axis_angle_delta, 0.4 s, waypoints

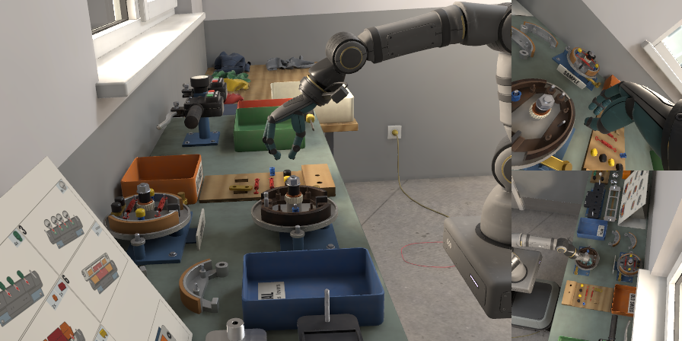R 529 48 129, 6 5 -100, 99 -11 5, 14, tips 13 26 104, 20 52 105, 6 53 105. Base. Camera 553 1071 463, 3 -94 -34, -100 -1 -5

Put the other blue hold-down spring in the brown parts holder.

position: -1.1 10.6 -0.9; rotation: 0.44 -0.07 -0.90 9.2; gripper: 1.4; thumb: 0.0 0.1 0.0; index: 0.0 0.0 0.0; middle: 0.0 -0.1 0.0
base: 0.0 0.0 0.0
